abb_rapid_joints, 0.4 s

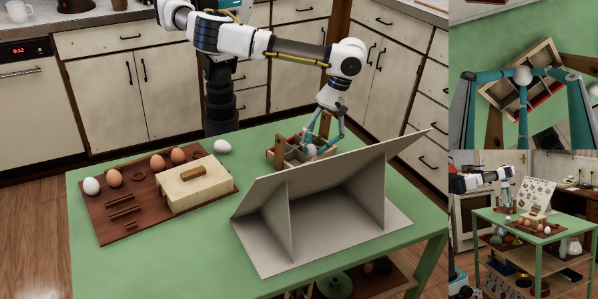R joints 104 7 -104 56 -85 96 10, 644 -10 54, -5 -25 -97, -79 -58 19, 31, tips 0 -23 199, 19 11 199, -19 11 199. Torso joints 254. Base. Camera 1342 -627 737, -72 34 -60, 45 89 -3
MoveAbsJ [104.3,7.0,-104.0,56.0,-84.6,96.0,10.4], vmax, fine, tool0;
g_MoveTo 30.9;
Set_thumb [0.0,-22.5,199.0];
Set_index [18.7,10.7,199.3];
Set_middle [-18.7,10.6,198.8];
Set_torso [254.2];
Set_base [0.0,0.0,0.0];

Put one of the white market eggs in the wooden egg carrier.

MoveAbsJ [104.2,7.1,-104.0,56.2,-84.7,95.8,10.5], vmax, fine, tool0;
g_MoveTo 32.6;
Set_thumb [0.0,-23.9,199.0];
Set_index [19.9,11.3,199.3];
Set_middle [-19.9,11.3,198.9];
